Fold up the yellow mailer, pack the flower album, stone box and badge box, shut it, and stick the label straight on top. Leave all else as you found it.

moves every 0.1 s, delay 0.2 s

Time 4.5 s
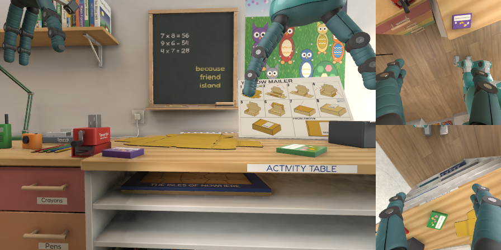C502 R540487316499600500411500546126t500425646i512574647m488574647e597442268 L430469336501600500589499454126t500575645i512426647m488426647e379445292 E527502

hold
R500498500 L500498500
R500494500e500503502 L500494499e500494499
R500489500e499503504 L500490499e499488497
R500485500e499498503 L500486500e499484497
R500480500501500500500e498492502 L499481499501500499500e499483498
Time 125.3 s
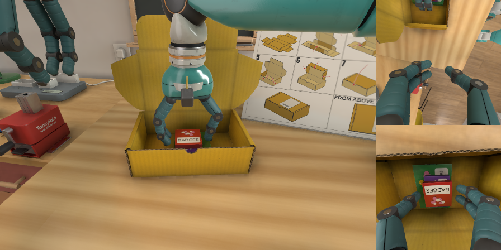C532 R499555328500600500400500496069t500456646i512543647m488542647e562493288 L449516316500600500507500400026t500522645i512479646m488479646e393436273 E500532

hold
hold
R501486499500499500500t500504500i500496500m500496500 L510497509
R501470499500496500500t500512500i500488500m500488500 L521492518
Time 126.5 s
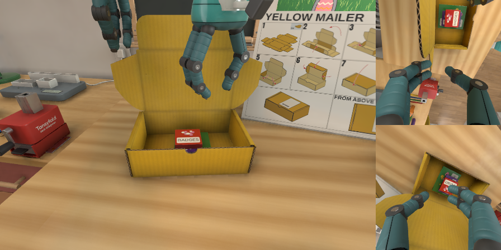C532 R513526327500600500416499446034t500474645i512526646m488526646e575479290 L466510342500600499507499400026t500522645i512479646m488479646e417439287 E500532

R535479498499466500500t500501500i500499500m500500501
R534480499499466500500t500503500i500497500m500498500
R528482505500466500500t500498502i500499501
R519485514500467499500t500502500i500498500m500497499
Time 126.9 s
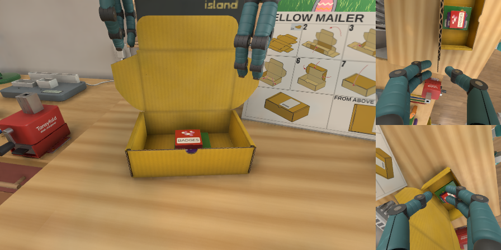C532 R528517326500600499453499412026t500479644i512522646m488523646e588474287 L466510346500600500507500400026t500522645i512478646m488479646e420441289 E500532

R506490529499472499500t500499500i500500501m500499500
R494494542499478500500t500499500
R491496543500487500500
R492497535
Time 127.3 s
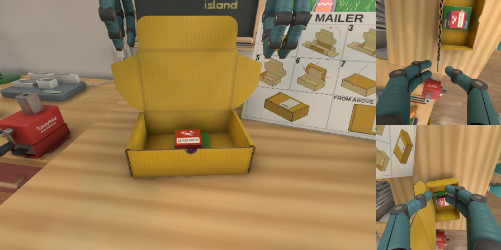C532 R534512335500600498496498400025t500479645i512521647m488521646e591469286 L466510346500600500507500400026t500522645i512478646m488479646e420441289 E500532

R496499520i500500499
hold
R500500501
hold
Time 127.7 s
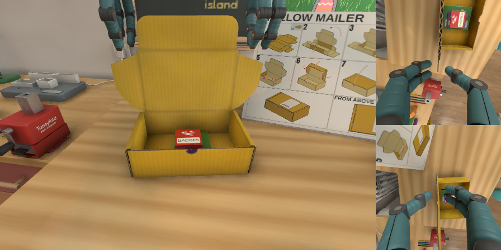C532 R532511347500600498504498400026t500478645i512521647m488521646e578466291 L466510346500600500507500400026t500522645i512478646m488479646e420441289 E500532

hold
R500503500 L500503500
R500506500 L500506500
R500511499 L500511500
R499515499t500502500i500498500m500498500 L500514500t500498500i500502500m500502500
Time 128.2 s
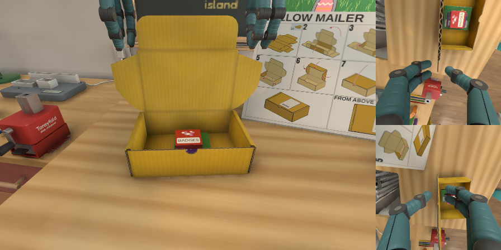C532 R532511347500600498503498400026t500478645i512521646m488521646e578466291 L466510346500600500507500400026t500522645i512478646m488479646e420441289 E500532

R499517500t500505498i500497499m500497499 L500517500t500495499i500504499m500503499
R500516500t500503500i500498500m500497500 L500516500t500498500i500503500m500502500
R501514500t500504500i500496500m500496500 L500514500t500496500i500504500m500504500
R500512500i500497501 L500512500t500497501i500504501m500503501
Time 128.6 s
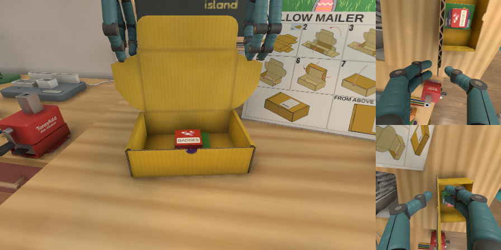C532 R531517347500600498503498400023t500480645i512520646m488520646e579470290 L466516346500600500507500400023t500520645i512480646m488481646e420444289 E500532

R500508500t500504501i500496501m500496501 L500509500t500496501i500504501m500504501
R500505500t500504500i500496500m500496500 L500505500t500496500i500505500m500504500
R500503500t500504500i500495500m500495500 L500502500t500495500i500506500m500505500
Rt500505500i500495500m500495500 Lt500495500i500506500m500505500
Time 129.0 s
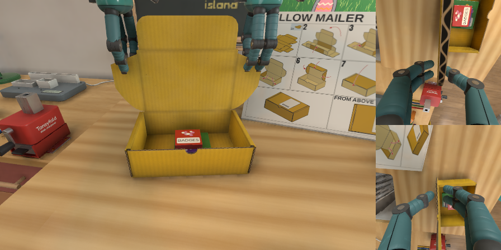C532 R531522347500600498503498400015t500484645i512517647m488516646e579472290 L466521346500600500507500400015t500516646i512484647m488484647e420447290 E500532

Rt500505500i500495500m500495500 Lt500495500i500506500m500505500
Rt500505500i500495500m500495500 Lt500495500i500506500m500505500
Rt500499500i500495500m500495500 Lt500499500i500505500m500505500
Rt500499500i500495500m500495500 L500500500i500501500m500505500
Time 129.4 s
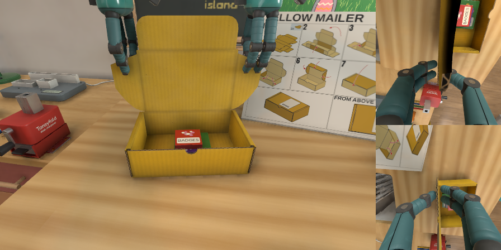C532 R531523347500600498503498400005t500489646i512511647m488511647e579473290 L466522346500600500507500400003t500510646i512491647m488489647e420447290 E500532

Rt500505497i500497498m500497498 Lt500491496i500507496m500505497
Rt500515494i500493496m500492496 Lt500483491i500513493m500510494
R500500499500501500500t500522489i500488493m500487493 Lt500477487i500517491m500514492
R502498496500509500500t500521489i500486493m500486493 L502498504500498500500t500479488
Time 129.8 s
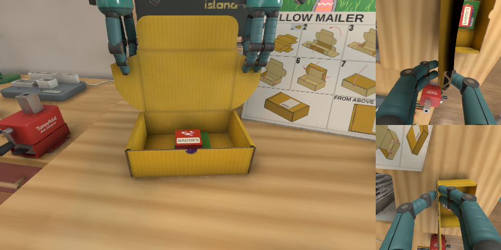C532 R531523347500600498503498400001t500489646i512507647m488507647e579473290 L466522346500600500507500400000t500510646i512493647m488493647e420447290 E500532

R503497493500519500500i500485493m500485492e509498498 L503496508500494500500t500480489
R502497493500524500500 L503497504500486500500
R499499494500525500500 L502499498500478500500
R497499494500528500500i500486493m500484492 L501499495500472500500
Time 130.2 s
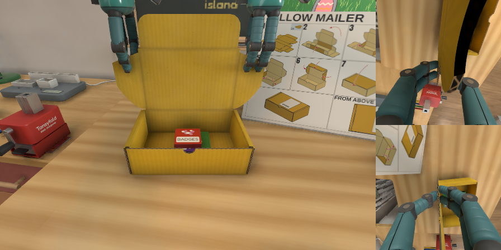C532 R532522345500600498489498401000t500493645i512507646m488507646e581472290 L466521347500600500511500401000t500508645i512494646m488493646e422448291 E500532

R496499494500531500500 L502499493500469500500i500514493m500515493e501491499
R495500494501533500500 L504500493500468500500
R494500494501533500500 L506500494500467500500
R494500495500533500500 L507500494500467500500
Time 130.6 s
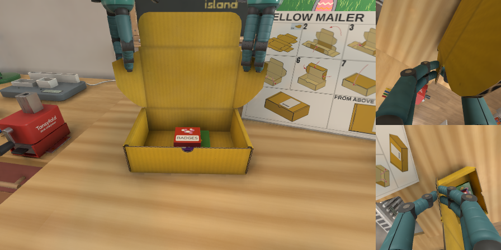C532 R532522342500600498450498413000t500493645i512506646m488508646e582473289 L467521346500600500547500412000t500508645i512495646m488492646e422445290 E500532

R493499496500533500500 L507499495500467500500
R492499497500533500500 L508499496500467500500
R491499497500533500500e495500501 L508500496500467500500m500517492
R492500498500531500500e495499502 L508500497500469500500
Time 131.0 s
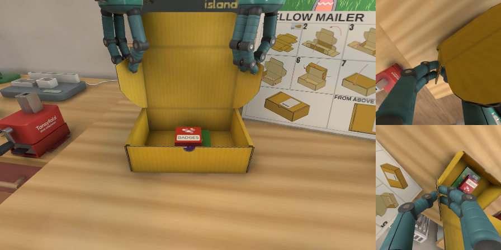C532 R530522340500600499415499447000t500493645i512506646m488508646e582475289 L469521343500600500583500444000t500507645i512495646m488492646e423443290 E500532

R492500499500528500500 L507500498500472500500
R494501497502524500500 L506501496502476499500e504491499
R495500494504520500500 L505501494504480499500
R496501490506514501500i500488494 L504502490506486499500
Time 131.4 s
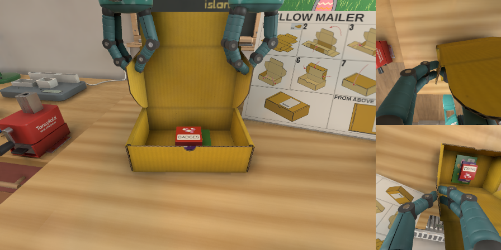C532 R526522339500600498400500490000t500493645i512506646m488508646e580475290 L472521342500600500599500487000t500507645i512494646m488492646e425441290 E500532

R497504488508509501500 L502504488507491500500
R499508484511504500500 L501507484511495500500
R499510480514501500500 L500510480514499500500
R499513477516500500500 L499513477516500500500
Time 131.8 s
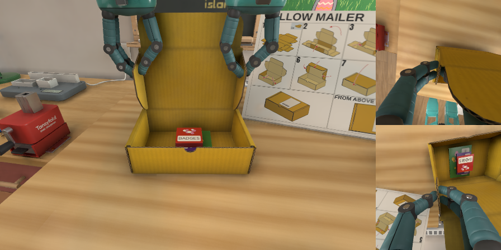C532 R525523336500600507401499513000t500493645i512506646m488508646e584478288 L474521339500600508600499509000t500507645i512494646m488492646e424435288 E500532

R499516477517500500500 L499517477517500500500
R499519478517500499500 L499520478517500500500
R499521481516500499500 L498523480516500500500
R499522484515500500500 L498525483515500499500
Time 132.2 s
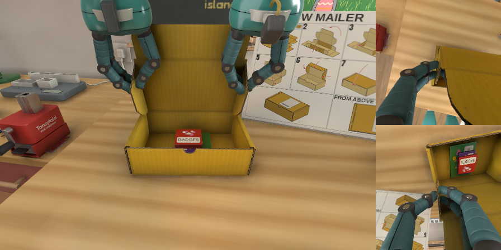C532 R525528328501595531401497513000t500493645i512506646m488507646e593483283 L474526331500595532599497510000t500507645i512495646m488492646e422427284 E500532

R500523487514500500500 L498527486514500499500e505523511
R500522490512500500500 L499526490512499500500
R500520494509501500500 L499524493510499500500
R500514497504502500500 L499519496505499500500
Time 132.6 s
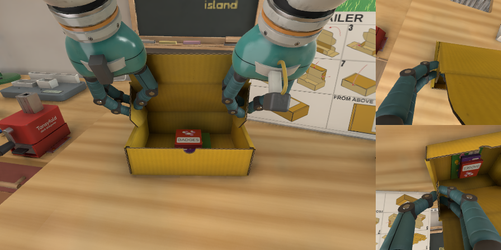C532 R524536321501584554401494511000t500492645i512507646m488507645e598491278 L474534324501584555599494508000t500507645i512494645m488491647e424431286 E500532

R500508500500502500500 L498514499501499500500
R500504502498502500500
R500503503
hold
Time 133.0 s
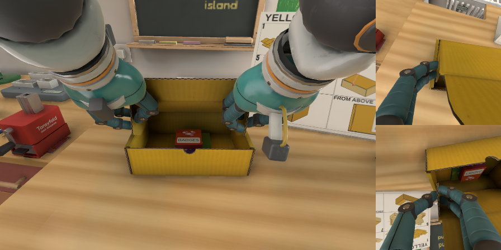C532 R524541319501576565401493509000t500492645i512507646m488507645e599496275 L474539322501576566599492508000t500507644i512494645m488492647e425439290 E500532

hold
R500501504495503500500 L501506502495494496500
R500501504494504500500t500515492i500490495m500489495 L504505503495489492500t500485492i500512495m500512494
R500502503495503500500t500505498i500496499m500496499 L503507502t500495498i500504499m500504499
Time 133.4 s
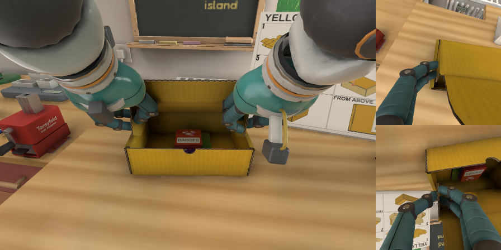C532 R524541319501576565401493509000t500492645i512507646m488507645e599496275 L474539322501575566599491508000t500507644i512494645m488491647e425439290 E500532

R500504502497501500500t500499500i500501500m500501500 L502509501497499500500t500501500i500499500m500499500
R500504501t500498500i500502500m500502500 L501507500498503504500t500502500i500498500m500498500
R500500501t500498500i500504500m500503500 L499502501498504505500t500503500i500498500m500497500
R500495498498502499500t500497499i500505500m500504500 L497496499499504505500t500504500i500497500m500496500e505489498
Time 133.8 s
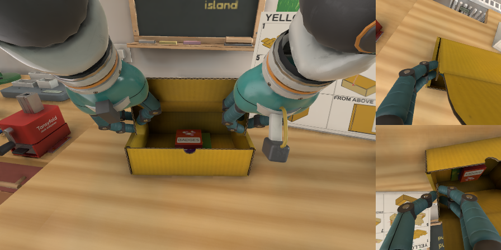C532 R524541319501577564401493510000t500490646i512507646m488508646e599496275 L475540322502577564598486514000t500508645i512492646m488490647e424441290 E500532

R501491494t500490499i500511500m500510500e499493504 L495491495499504505500t500511501i500489500m500490500
R503487489t500489499 L495487490i500488500m500490499
R507484487t500494500i500504500m500504501 L492484488t500504500i500495500m500497499
R515487488t500496501i500505501m500505501 L483487489t500508500i500492500m500494500
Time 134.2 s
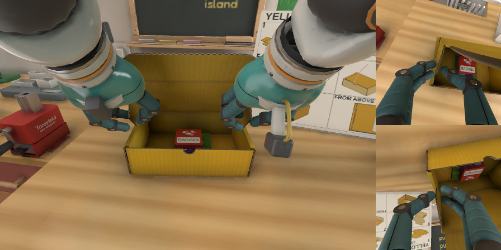C532 R525538317502578562401494512014t500483645i512515646m488514646e598495276 L474537320501577563599492508014t500516645i512485646m488483647e426437289 E500532

R524488491t500499501 L473489493498501500500t500515500i500486500m500487500e458498487
R526481492499501502500i500503500 L463489502495502499500t500523500i500478500m500479500e437502477
R521472493497503506500 L457488512492503498500t500526500i500474500m500474500e431499466
R510467496493507514500 L459488526490505498500t500528500i500472500m500472500e447494465
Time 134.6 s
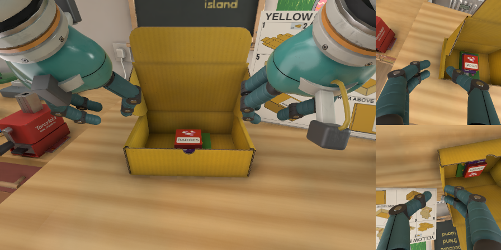C532 R532532312502578562401493512025t500478646i512520647m488520647e604490274 L465531316501579561599493507038t500528646i512473647m488473647e416433285 E500532

R499469500489510521500 L467492537487507498500t500522500i500478500m500478500e467494474
R495472502487511524500 L480494545487507497500e487500490
R495472503488511524500 L492494549488506496500e500511505
R495472501488512524500 L500499550487506496500e509522517
